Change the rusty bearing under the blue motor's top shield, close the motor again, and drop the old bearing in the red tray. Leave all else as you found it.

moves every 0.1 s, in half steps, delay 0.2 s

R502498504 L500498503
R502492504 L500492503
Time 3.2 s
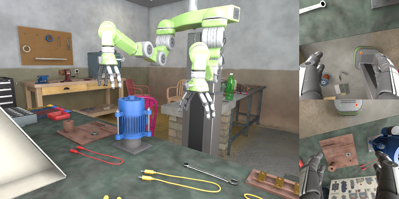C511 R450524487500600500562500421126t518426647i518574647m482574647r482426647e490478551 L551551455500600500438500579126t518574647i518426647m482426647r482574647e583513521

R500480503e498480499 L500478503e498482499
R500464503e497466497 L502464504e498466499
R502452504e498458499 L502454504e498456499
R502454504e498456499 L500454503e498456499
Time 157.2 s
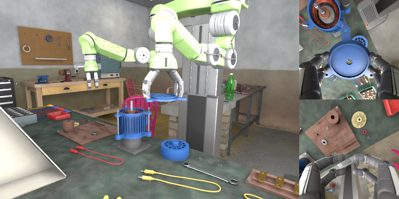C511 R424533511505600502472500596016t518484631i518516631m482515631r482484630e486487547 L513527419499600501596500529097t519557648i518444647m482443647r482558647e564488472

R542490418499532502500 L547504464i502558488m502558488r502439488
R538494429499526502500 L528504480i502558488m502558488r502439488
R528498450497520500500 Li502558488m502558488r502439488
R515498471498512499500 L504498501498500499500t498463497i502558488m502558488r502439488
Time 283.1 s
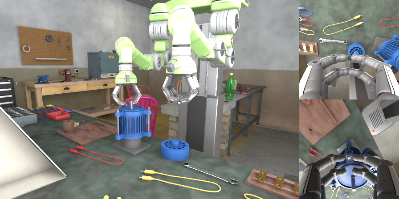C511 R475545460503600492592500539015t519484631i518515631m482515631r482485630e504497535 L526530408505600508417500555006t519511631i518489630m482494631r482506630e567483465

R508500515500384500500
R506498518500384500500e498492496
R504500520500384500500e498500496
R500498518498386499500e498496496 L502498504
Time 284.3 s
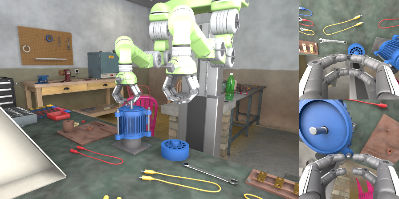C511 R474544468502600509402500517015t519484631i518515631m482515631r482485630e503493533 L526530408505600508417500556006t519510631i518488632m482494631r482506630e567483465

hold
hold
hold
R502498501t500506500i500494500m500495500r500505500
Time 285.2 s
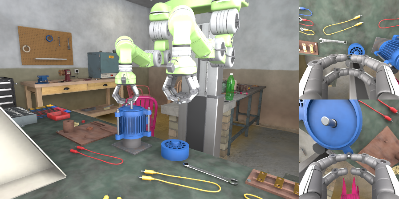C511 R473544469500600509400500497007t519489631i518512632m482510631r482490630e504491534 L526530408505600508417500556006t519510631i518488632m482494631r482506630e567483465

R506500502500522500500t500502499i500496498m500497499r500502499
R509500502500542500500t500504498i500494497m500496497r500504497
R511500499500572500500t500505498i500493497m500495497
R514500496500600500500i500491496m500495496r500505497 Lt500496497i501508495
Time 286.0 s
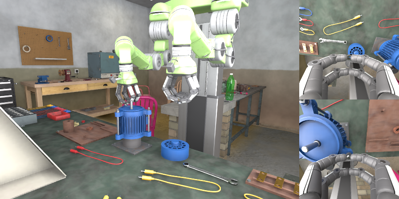C511 R476544467507600506433500574007t519488631i518511631m482505630r482494630e503496533 L526530408505600508417500556006t519511631i518488631m482494631r482506630e567483465

R502500486500614500500
R499500486500614500500t500508495i500486492m500491494r500509494e497522495 Le498496499
R496500486500614500500
R492500488500614500500t500509495i500485491m500489494r500511494
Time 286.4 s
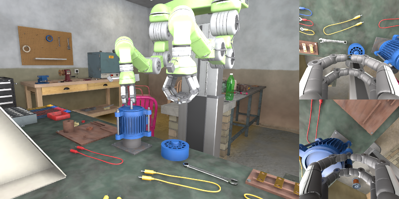C511 R478544464509600499512500599007t519489631i518511631m482505630r482494629e503502533 L526530408505600508417500556006t519511631i518488631m482494631r482506630e567483465

R489500488500614500500t500509494i500484490m500488493r500512493
R487500491500614500500
R485500495500614500500t500510494i500482489m500487492r500513492
R483500498500614500500t499511493i500482488m500486491r500514491e500510497
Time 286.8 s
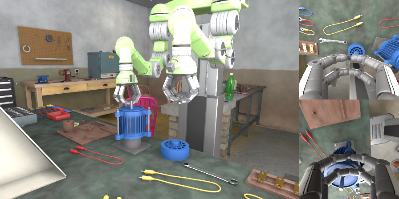C511 R476544460505600493583500555006t519489631i518511631m482505630r482494630e502507532 L526530408505600508417500556006t519511631i518488631m482494631r482506630e567483465

R485500502500614500500
R483500507500614500500t500512492i500480486m500485489r500515489
R485500508500614500500e498506496
R487500512500614500500e500494500
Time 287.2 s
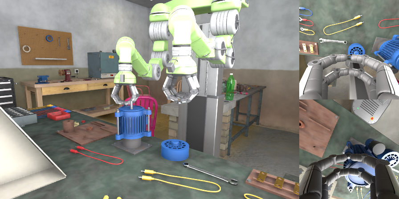C511 R472544460498600492596500473007t518489631i518511631m482505630r482494630e502511531 L526530408505600508417500556006t519511631i518488631m482494631r482506630e567482465

R490498515499614502500e502490501 Le497510497
R493498518499614502500
R497500519500614500500
R497500519500610500500
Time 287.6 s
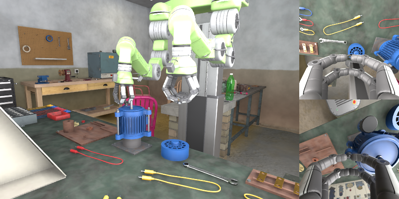C511 R469544462492600496543500410007t519489631i518511631m482505629r482494629e502510531 L526530408505600508417500556006t519511631i518488631m482494631r482506630e567483465

R500500516500588500500 Lt500496498i501508495
R501500511500562500500
R501500508500532500500
R500500506500510500500
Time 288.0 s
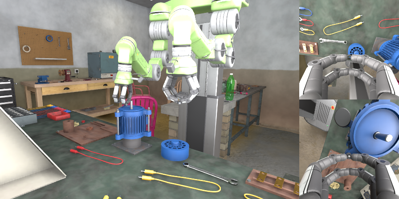C511 R469544465492600503472500404007t519488632i518511631m482505629r482494629e502511530 L526530408505600508417500556006t519511631i518489631m482494631r482506630e567483465

hold
hold
Rt500507496i500489494m500492495r500508496
Rt500499500i500499500m500499500r500501500
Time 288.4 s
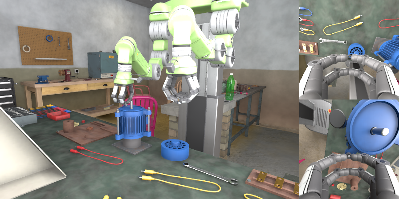C511 R469544466492600504463500407007t519488631i518511631m482505629r482494629e502510530 L526530408505600508417500556006t519511631i518489630m482494631r482506630e567483465

Ri500501500m500501500r500499500 Li501507496
Rt500498500i500502500m500501500r500498500
Rt500497500i500503500m500502499r500498499 Li501507496
Rt500496500i500504500m500502499r500498499 Li501507496
Ri500505500m500507500r500494500 Li501507496
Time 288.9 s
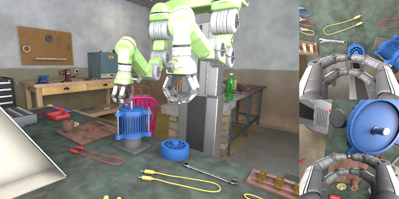C511 R469545466492600504463500407009t519487631i518512631m482507630r482492630e502510530 L526530408505600508417500556006t519511631i518489630m482494631r482506630e567483465

Rt500499499i500502499m500507501r500494501 Li501507496
R502496501 L500498503i501507496
R502494501i500499500m500503501r500497501 L496498510i501507496
R500490503i500499500 L489498519500504500500t500495496i501507496
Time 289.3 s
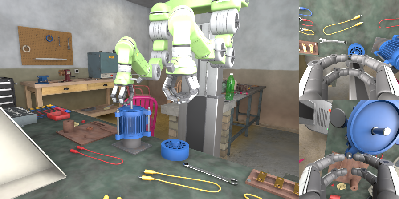C511 R469545466492600504464500407016t519484631i518516631m482513630r482487629e502510530 L526530408505600508417500556006t519511631i518489630m482494631r482506630e567483465

R500480503 L476498540500508500500i501507496
R499464504m500501500 L462498562500510500500i501507496
R492442509500496500500 L450498579500514500500i501507497
R477432517500492500500t499501500 L444498586500516500500i501507497
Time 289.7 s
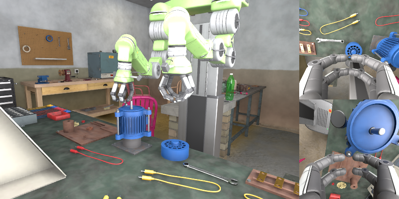C511 R469541466492600504464500407015t519484630i518515631m482514630r482485630e502508530 L522530414505600507419500559006t519511631i518489630m482494631r482506630e567483467

R449450535500488500500 L443500590500516500500i502507497
R421478551500486503500 L441502592500516500500t499495497i502507496
R409494556500484503500 L442514588502516501500i502507496e481520525
R408498557500484503500e475480523 L449526577502512501500i502507495e482526521
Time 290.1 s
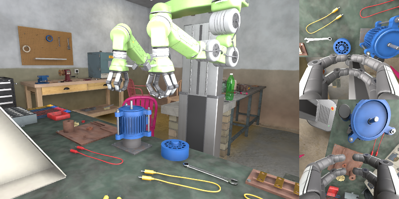C511 R461530471491600503470500405014t518485630i518515631m482515630r482485630e500497532 L510530432506600506427500568006t519511631i518489631m482494631r482506630e565484476

R416500554502486501500e477476520 L469540548502484501500i502508495
R428498546500488503500e475488513 L490544518502456501500i502508496
R450500533500490503500 L504538501502464501500i501507496
R471496518500494503500 L505518497500484500500i501507496
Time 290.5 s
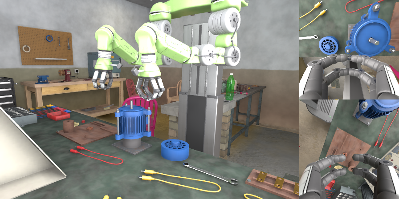C511 R441530483491600502481500402014t518485630i518515631m482515630r482485630e495494537 L501537446506600506424500565006t518511631i518489631m482494631r482506630e562488481

R488496508 L504506498500496500500i501508496
R497498503 L502500501i501508496
Li501508496
hold
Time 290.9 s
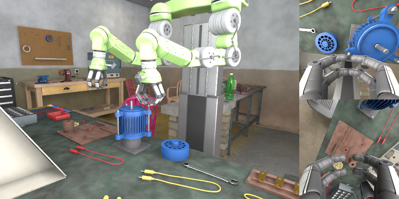C511 R435530486489599502485500401014t518485630i518515631m482515630r482485630e492494538 L501541445505600507417500555006t518511631i518489631m482494631r482506630e563491481

R503498503
hold
hold
hold
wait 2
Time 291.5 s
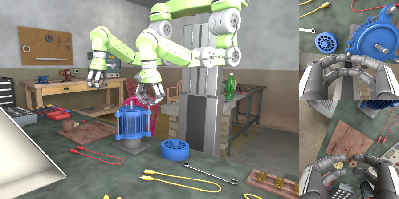C511 R435530486489599502485500401014t518485630i518515631m482515630r482485630e492494538 L501541445505600507417500556006t518511631i518489631m482494631r482506630e563491481

R503498500
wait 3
Rt500497503i500502503m500502503r500498503
Rt500485512i500514512m500514512r500485512
Rt500467517i500536518m500536518r500464518
Rt500452514i500548514m500548514r500451514
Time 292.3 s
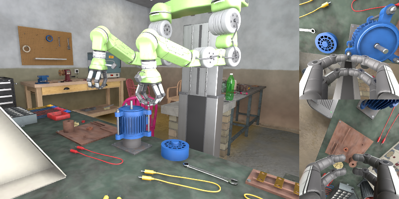C511 R435530486489599502485500401015t518485631i518516631m482515631r482485631e492494538 L501541445505600507417500556006t518511631i518489631m482494631r482506630e563491481

Rt501460506i500544505m500544505r500456505
Rt501472499i500528498m500528498r500472498
hold
Rr500495499 Lm500506496r500494497
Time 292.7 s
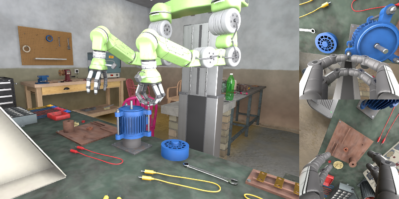C511 R435530486489599502485500401106t518439649i518561650m482561649r482439649e492494538 L501541445505600507417500556006t518511631i518489631m482494631r482506630e563491481

Lm500505496r500495497
Rm500501500 Lt501495498m500506496
L502504501r500494496
L502506501
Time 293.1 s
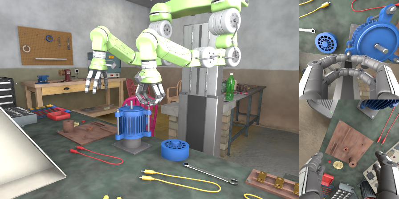C511 R435530486489599502485500401126t519427647i518573647m482573647r482426646e492494538 L501541445505600507417500556006t518511631i518489631m482494630r482506630e563491481

L502506501
hold
L503502503
hold
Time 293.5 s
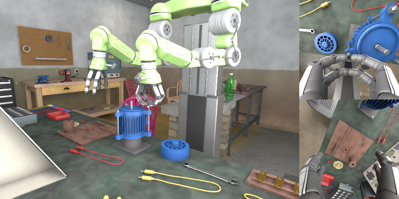C511 R435530486489599502485500401126t519426647i518574647m482574647r482426647e492494538 L501542445505600507417500556006t519511632i518489631m482494630r482506630e563492481

L503502500
L503504500
hold
L502502501
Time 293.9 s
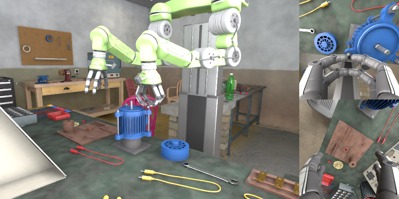C511 R435530486489599502485500401126t519426647i518574647m482574647r482426647e492494538 L501542445505600507417500556006t519512632i518490630m482494630r482506630e563492481

L502502501
L500502503t500494496i500506498m500507497r500494497
L500506503
L500508503
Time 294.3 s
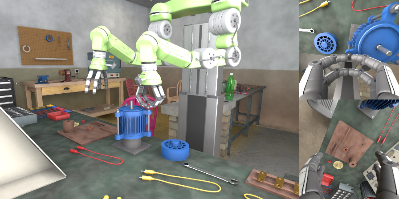C511 R435530486489599502485500401126t519426647i518574647m482574647r482426647e492494538 L501543445505600507417500555006t519512632i518490630m482494630r482506630e563492481

hold
hold
R502500501
hold
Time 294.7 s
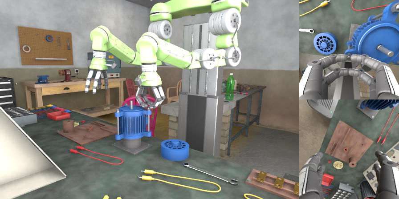C511 R435530486489599502485500401126t519426647i518574647m482574647r482426647e492494538 L501544445505600507417500555006t519510631i518488631m482494631r482506630e563493481

hold
Rr500501500 L502502501500504500500
R495498506500498500500t500506500i500494500m500494500r500506500 L503502500500520500500t499494496i500511494m500510494r500491495
R484498512t500512500i500489500m500488500r500512500 L505502497500540500500t499492495i500514492m500513492r500488493
R463500524500498500500t500511500i500489500m500489500r500511500 L508502494500572500500
R444502534500496500500t500509499i500490499m500489499r500511499 L508502491500600500500
